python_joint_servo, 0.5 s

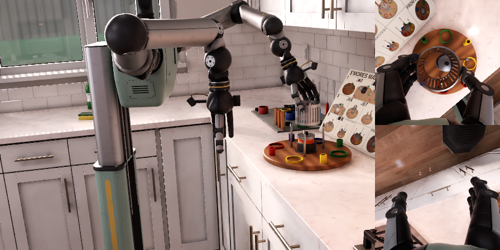R joints 157 74 -146 140 -85 16 59, 338 -359 192, 0 0 -100, 0 100 0, 126, tips 0 -75 145, 23 74 147, 0 74 147, -23 74 147. L joints 112 28 -111 102 -59 -2 -133, 624 69 196, 39 -18 -90, -46 -89 -2, 86, tips 0 54 145, 23 -45 146, 0 -49 146, -23 -46 146. Torso joints 825. Base. Camera 448 -1605 573, -16 95 -26, 99 15 -7
right.servo_j([2.734, 1.291, -2.554, 2.449, -1.475, 0.287, 1.027])
right.gripper.move(0.126)
right.move_thumb(0.000, -0.075, 0.145)
right.move_index(0.023, 0.074, 0.147)
right.move_middle(0.000, 0.074, 0.147)
right.move_ring(-0.023, 0.074, 0.147)
left.servo_j([1.957, 0.488, -1.941, 1.774, -1.023, -0.037, -2.324])
left.gripper.move(0.086)
left.move_thumb(0.000, 0.054, 0.145)
left.move_index(0.023, -0.045, 0.146)
left.move_middle(0.000, -0.049, 0.146)
left.move_ring(-0.023, -0.046, 0.146)
torso.move(0.825)
base.move(0.000, 0.000, 0.000)

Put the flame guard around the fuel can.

right.servo_j([2.735, 1.292, -2.554, 2.449, -1.475, 0.287, 1.028])
left.servo_j([1.928, 0.413, -1.945, 1.753, -0.994, -0.046, -2.336])
left.gripper.move(0.071)
left.move_thumb(0.000, 0.046, 0.145)
left.move_index(0.023, -0.043, 0.146)
left.move_middle(0.000, -0.044, 0.146)
left.move_ring(-0.023, -0.043, 0.146)
